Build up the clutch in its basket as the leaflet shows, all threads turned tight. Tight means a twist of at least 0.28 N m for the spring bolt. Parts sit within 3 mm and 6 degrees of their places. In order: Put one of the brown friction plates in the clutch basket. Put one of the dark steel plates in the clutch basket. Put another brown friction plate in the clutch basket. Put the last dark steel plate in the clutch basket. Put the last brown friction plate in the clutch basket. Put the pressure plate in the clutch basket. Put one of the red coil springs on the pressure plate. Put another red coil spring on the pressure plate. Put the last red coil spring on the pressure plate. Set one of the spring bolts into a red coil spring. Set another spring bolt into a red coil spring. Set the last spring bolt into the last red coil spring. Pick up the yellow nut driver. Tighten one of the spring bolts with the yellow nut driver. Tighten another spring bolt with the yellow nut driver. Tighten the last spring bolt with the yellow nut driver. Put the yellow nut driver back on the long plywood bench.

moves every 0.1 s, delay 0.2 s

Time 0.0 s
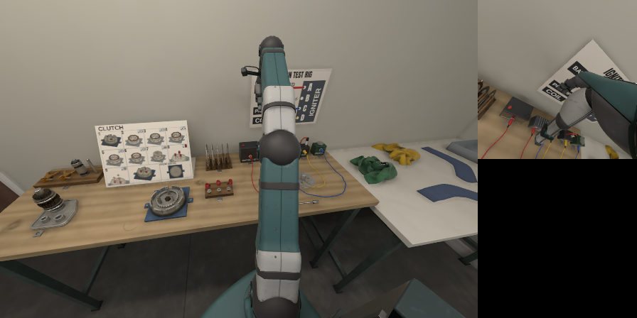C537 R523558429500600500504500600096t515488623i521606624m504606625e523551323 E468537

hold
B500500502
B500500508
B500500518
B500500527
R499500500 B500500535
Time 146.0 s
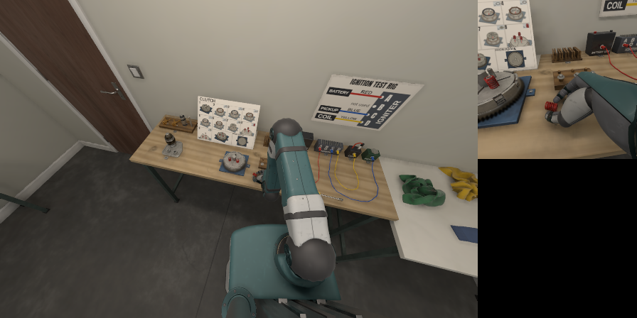C554 R528714372446572543563500578011t516528624i515565625m507544575e539591340 E501554

Rt499503500i500495500
Rt500501500i500498500
Rt500503499i501496499m500500499
Rt500507498i501492497m500500497
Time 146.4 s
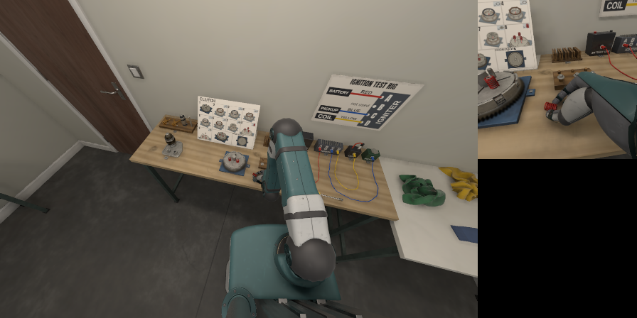C554 R528714372446572543563500578006t515531624i515560626m507544575e539591340 E501554

hold
Rt500504499i500497499m500500497
Rm500500497
Rm500500497
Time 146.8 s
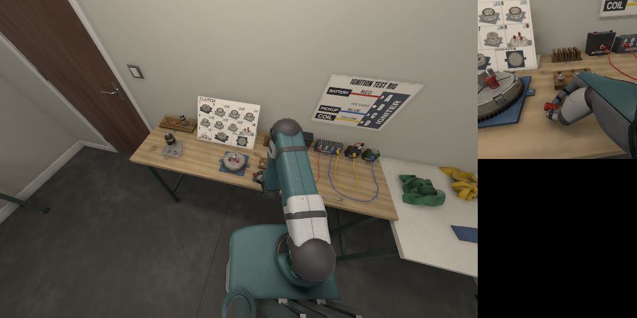C554 R528714372446572543563500578006t515531624i516559625m507544572e539591340 E501554

Rm500500497
R501496500
R501488500
R499480501500497496500
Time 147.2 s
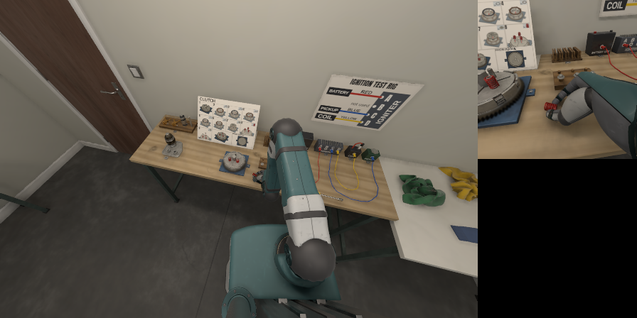C554 R528713372446572543563500578006t515531624i516559625m507544568e539590340 E501554

R497473502501492490500
R495472504502487484500
R493474505502483479500
R492477506502481477500
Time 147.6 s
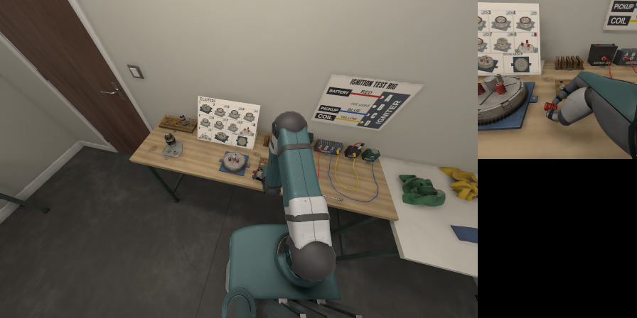C554 R527703373452579539554491584006t515531624i516559625m507544568e539579336 E501554

R492478506503481476500
R492479505503481476500
R491480505503480476500
R489481507503480477500
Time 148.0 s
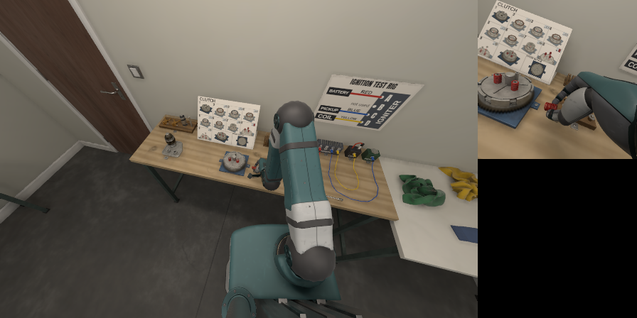C554 R525694375473591532521474594006t515531624i516559625m507544568e537567329 E501554

R487484509503480477500
R484488512504479477500
R481492515504479478500
R477495518505479479500
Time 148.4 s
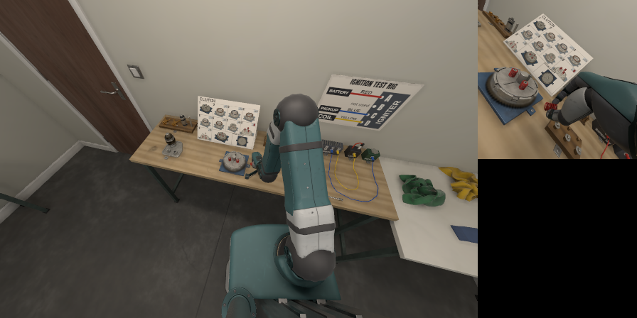C554 R521687379496595532482468593006t515531624i516559625m507544568e534559323 E501554

R475499519505479479500
R473501521505479479500t501505499i501496499m500500499
R472501522506479479500
R472501522507479478500t501506498i501495498m500500498
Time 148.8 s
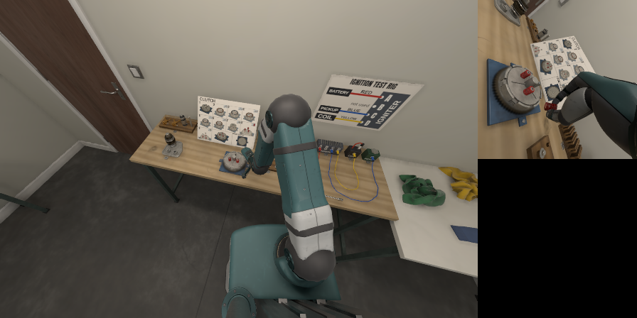C554 R511686388516590540445474579006t515531624i516559625m507544568e528560323 E501554

R472501521507479478500i501493498
R472503521508479479500t501507498m500501497
R473506521508480480500t501508498i501492497
R479509516506485484500t500509498i501491497
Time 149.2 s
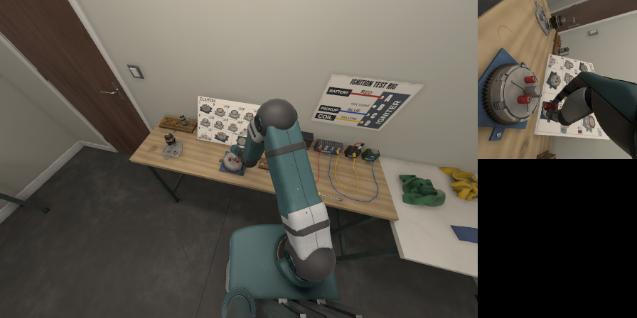C554 R500686399528577557417490555005t516532624i516559625m507544565e522564324 E501554

R490512508503492492500m500500499
R497511502t500508498i501493498m500500499
R499507500t501505499i501496499
Rt501503499i501497499m500500501
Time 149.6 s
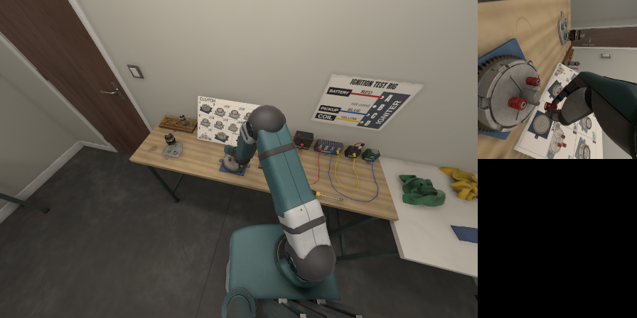C554 R495691403531570565410500543006t515532624i516559625m507545563e518570327 E501554

Rm500499502
Ri500496499m500499503
Rt500504499
hold
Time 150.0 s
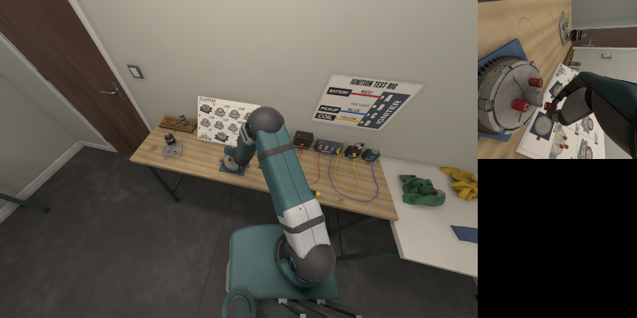C554 R494691403531570565410500543006t516531624i516560625m507544565e518571327 E501554

hold
R501503499
R502507498
R502509498
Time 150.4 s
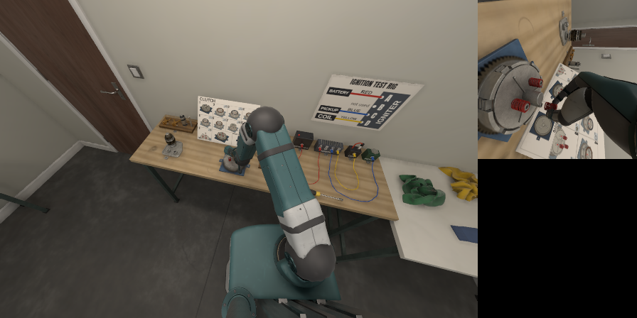C554 R495692403531570565410500543006t516531624i516560625m507544566e518571327 E501554

R501508499
hold
R500501500
hold
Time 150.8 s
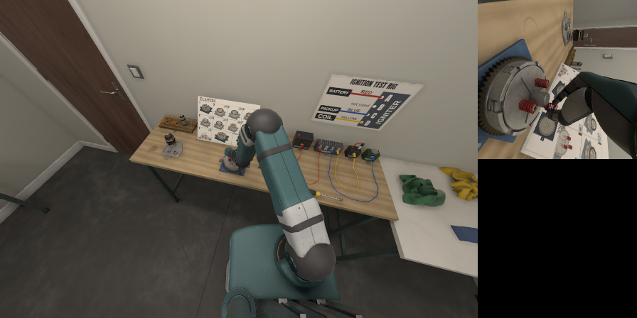C554 R495695403531570565410500543006t516531624i516560625m507544566e518573328 E501554

hold
R500505500
R500510500
R501512500
